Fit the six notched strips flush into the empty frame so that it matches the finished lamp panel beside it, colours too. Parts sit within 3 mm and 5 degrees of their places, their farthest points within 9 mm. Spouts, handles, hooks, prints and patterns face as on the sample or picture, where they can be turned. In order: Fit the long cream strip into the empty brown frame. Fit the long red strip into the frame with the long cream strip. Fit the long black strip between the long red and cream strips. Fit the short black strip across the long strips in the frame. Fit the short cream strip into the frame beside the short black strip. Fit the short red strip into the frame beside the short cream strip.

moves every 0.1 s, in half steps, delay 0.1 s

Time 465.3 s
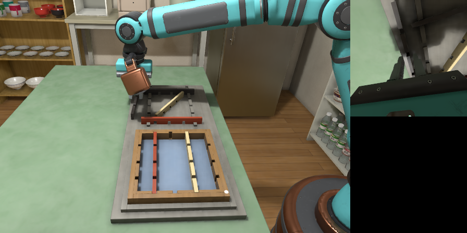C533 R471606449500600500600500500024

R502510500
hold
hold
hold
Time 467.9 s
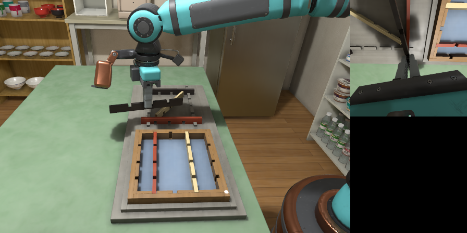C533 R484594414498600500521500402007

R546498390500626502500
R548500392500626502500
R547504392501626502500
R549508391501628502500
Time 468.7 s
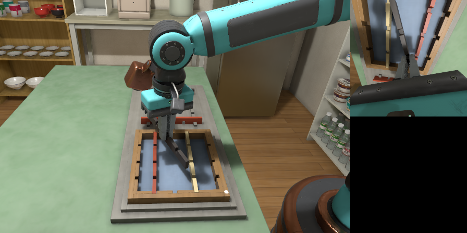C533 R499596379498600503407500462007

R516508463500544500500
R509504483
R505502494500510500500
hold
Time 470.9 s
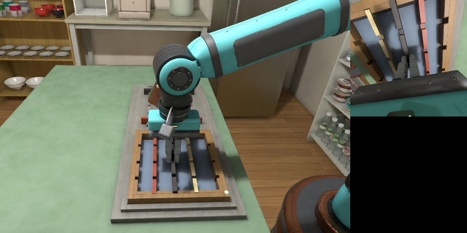C533 R502606370500600500400500495007

R502524502
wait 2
R502516502
R502508502
R502506502
hold
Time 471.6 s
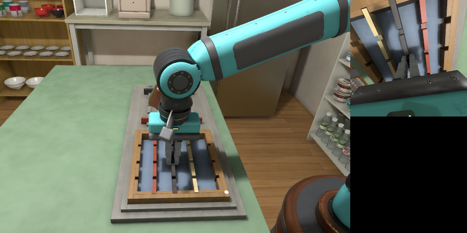C533 R502607370500600500400500495007

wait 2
R502502502500500500517
R502496502
R502486502
R504470502
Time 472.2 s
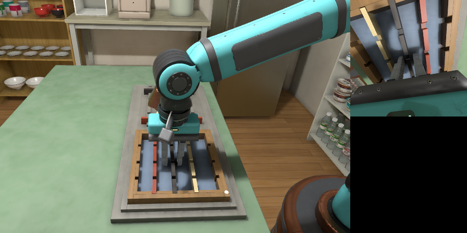C533 R502608371500600500400500495024

R504458504
R501450512500504500500
R498448534500516500500
R497452562500530500500
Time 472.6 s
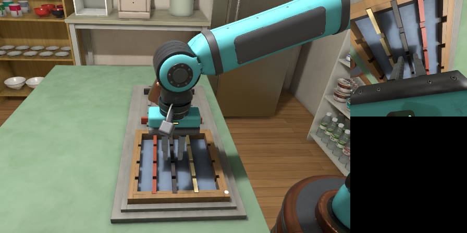C533 R502603371500600500400500495024

R493466600500546500500
R492480630500560500500
R490492651500570500500
R488496662500576500500
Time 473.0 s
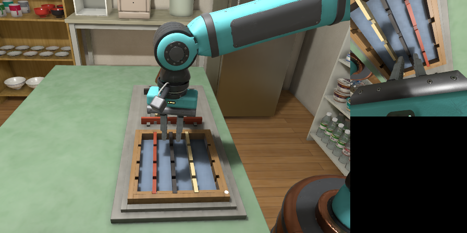C533 R501597384500600500401500516024

R487496665500578500500
R488496668500578500500
R489498668501578502500
R488498669503578501500
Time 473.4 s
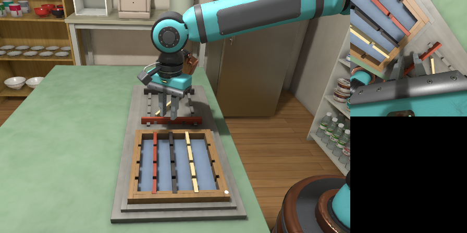C533 R499596409500600499417501555024

R487500668503578500500
R487500667501578499500
R486504666500576500500
R488504661500574500500
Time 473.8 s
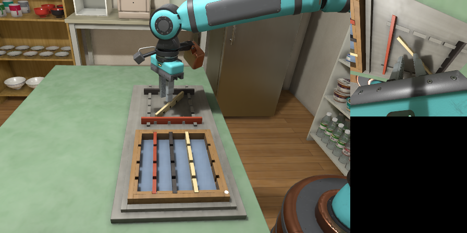C533 R497597436500600500448500585024

R491506646502568501500
R493506623502558501500
R495504587502540500500
R496502552502524500500
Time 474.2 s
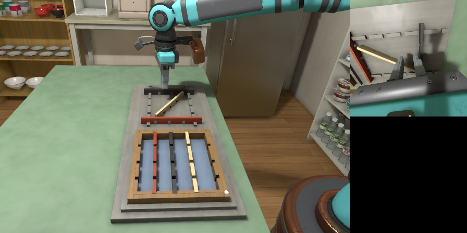C533 R495598460500600499484501599024

R499500526502512500500
hold
hold
hold
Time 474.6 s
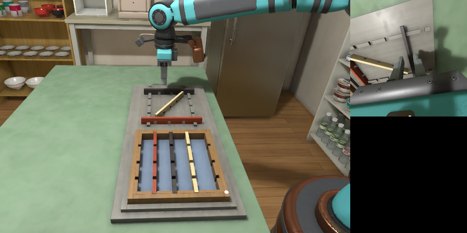C533 R494598467500600500495500600024

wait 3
R500498498
hold
hold
R508506498
R514516499
R520526499
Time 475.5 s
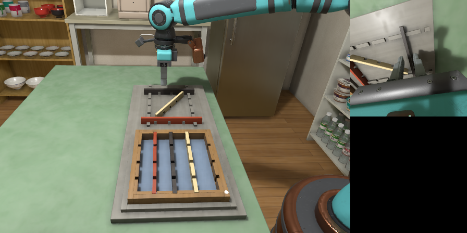C533 R494599467500600500495500600024

R520532499
R514532499
R510532498
R504526498
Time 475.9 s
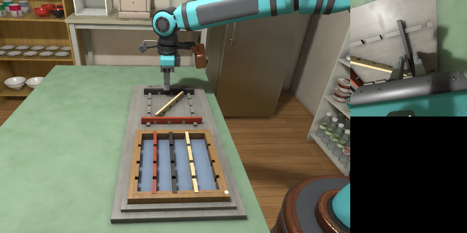C533 R497604467500600500495500600024

R502518500
R502510500
hold
hold
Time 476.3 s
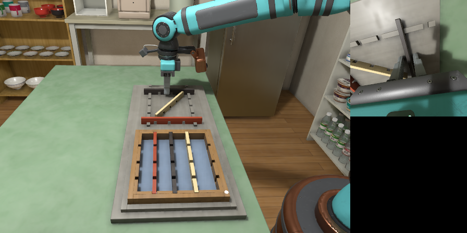C533 R497608467500600500495500600024

hold
hold
R502498498500500500476
hold
hold
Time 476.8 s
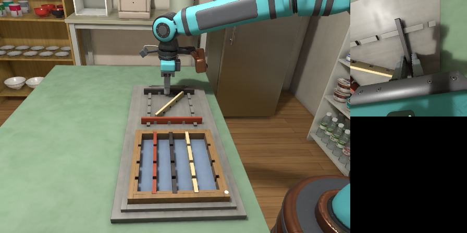C533 R497608467500600500495500600008

hold
R500492498
R500480500
R502464500
R502448500
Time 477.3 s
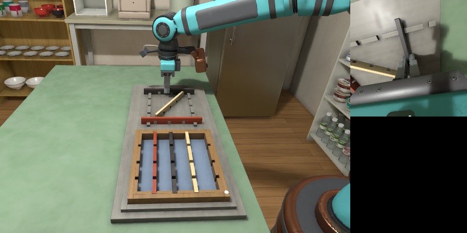C533 R497607467500600500495500600007

R502438492500492500500
R503434482500482500500
R506444460500460498500
R508460434500432498500
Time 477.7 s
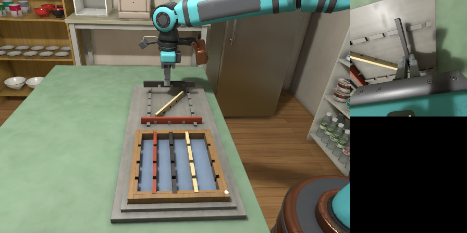C533 R497599466500600500492500600007

R511478407500402498500
R513490386500378498500
R516494373500364500500
R518496368500358500500
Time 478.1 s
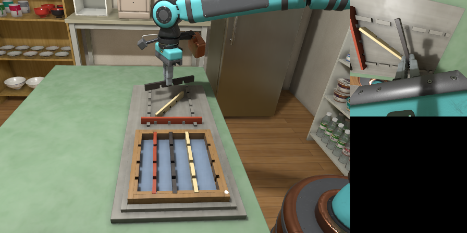C533 R498594454501600501448500585007

R517496366500356500500
R517498367502354499500
R516498365502354499500
R517498365500354502500
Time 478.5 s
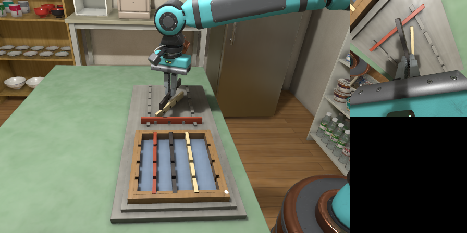C533 R501594433501600502403500523007

R516498366500354502500
R515502365500354502500
R516504366499354502500
R516510366499356502500
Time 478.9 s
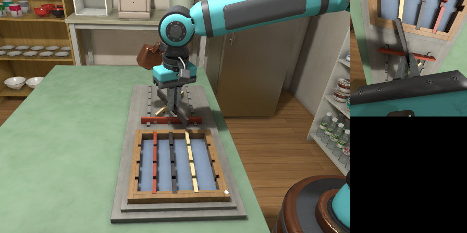C533 R503594411499600503416501445007

R514514374499366501500
R512516390499382503500
R511516414498408501500
R508512443498438500500
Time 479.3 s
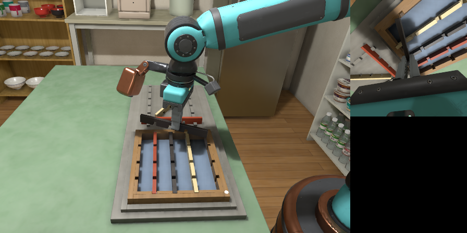C533 R505597391497600502477501403007

R505506469498466500500
hold
hold
R502498500
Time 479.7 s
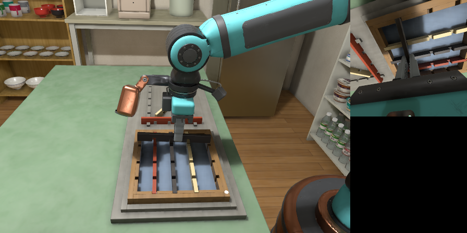C533 R506598383496600500504500400007

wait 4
R504496504
R504496504500498500500
hold
hold
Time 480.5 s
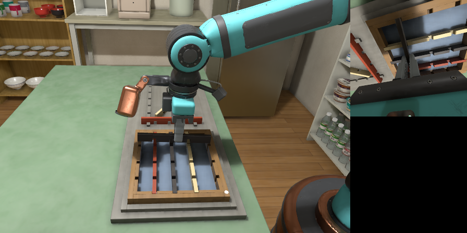C533 R506598384496600500505500400007

hold
R502502500
R502508500500502502500
R502512500
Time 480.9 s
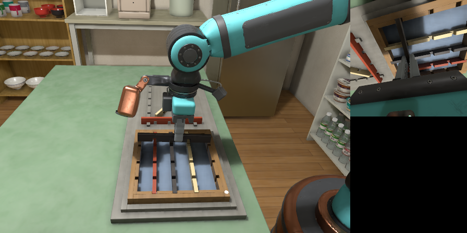C533 R506599384496600500506500400007

R502512500
R504508502
R508506503
R508504503500500498500
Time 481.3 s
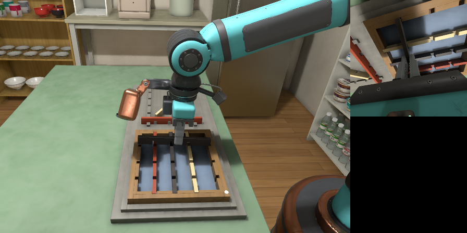C533 R506601384495600500505500400007

R506506500500500496500
R502510500500500494500
R500514500501500492500
R500520500
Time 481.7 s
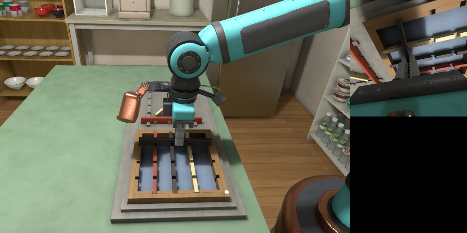C533 R506602384498600500505500400007

R500524502
R500530502
R502532502
R502530500
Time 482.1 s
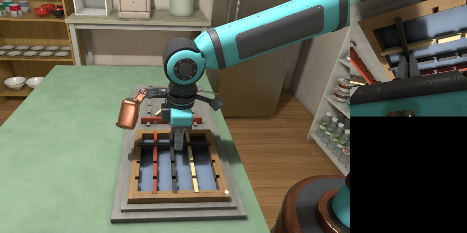C533 R506606384500600500505500400007

R502524500
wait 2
R502514500
R502506502
hold
R502504500
hold
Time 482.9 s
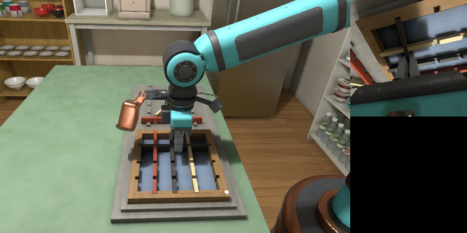C533 R506607384500600500505500400007

R502504500
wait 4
R502500502500500498517
R502496502
R502484502
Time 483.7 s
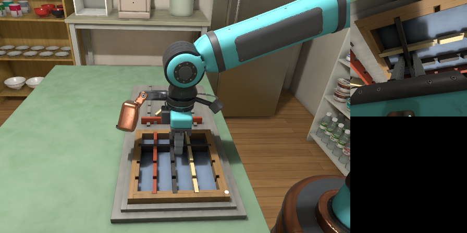C533 R506608384500600500505500400024

R504472502
R502458504500498502500
R501450512500494502500
R500448538500482500500
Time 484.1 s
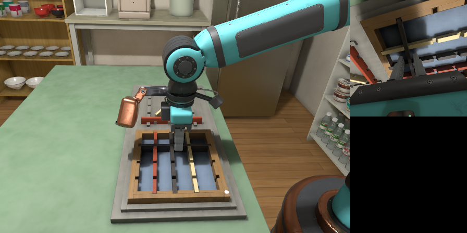C533 R506604384500600500505500400024

R500454570500468500500
R497468612500450500500
R496480645500434500500
R495490668500422500500
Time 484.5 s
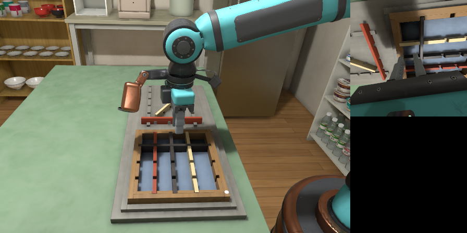C533 R505597395500600500524500403024

R494498680500416500500
R496502685500416500500
R494504683500416500500
R495506665500424500500
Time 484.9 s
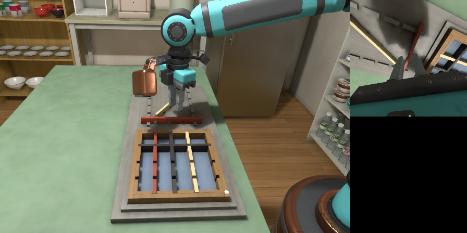C533 R504597423500600499564500423024

R496506642501436499500
R498506599503454500500
R500504562503472500500
R502500529
